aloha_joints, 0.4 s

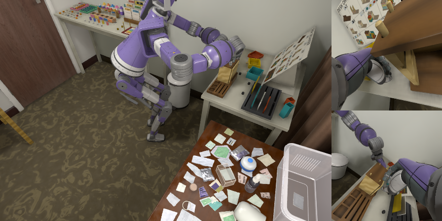R joints 130 76 -92 106 120 -54 -38, 503 -240 952, 9 16 -98, 49 85 18, 14, tips 15 33 124, 24 61 125, 6 62 125, -10 40 66. L joints 90 14 -69 86 25 -78 58, 598 -36 766, 1 1 -100, -99 12 0, 13, tips 15 -32 124, 24 -61 125, 6 -60 125, -10 -40 66. Torso joints 330. Base. Camera 108 -1185 1590, 0 68 -74, 100 -4 -3
[1.572, 0.236, -1.208, 1.506, 0.444, -1.366, 1.012, 0.14, 0.015, -0.032, 0.124, 0.024, -0.061, 0.125, 0.006, -0.060, 0.125, -0.010, -0.040, 0.066, 2.268, 1.325, -1.614, 1.857, 2.091, -0.936, -0.660, 0.14, 0.015, 0.033, 0.124, 0.024, 0.061, 0.125, 0.006, 0.062, 0.125, -0.010, 0.040, 0.066, 0.330, 0.000, 0.000, 0.000]

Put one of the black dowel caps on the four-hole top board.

[1.579, 0.236, -1.201, 1.515, 0.451, -1.380, 1.009, 0.10, 0.015, -0.032, 0.124, 0.024, -0.056, 0.125, 0.006, -0.058, 0.125, -0.010, -0.040, 0.066, 2.268, 1.325, -1.614, 1.857, 2.092, -0.936, -0.660, 0.14, 0.015, 0.033, 0.124, 0.024, 0.061, 0.125, 0.006, 0.062, 0.125, -0.010, 0.040, 0.066, 0.330, 0.000, 0.000, 0.000]
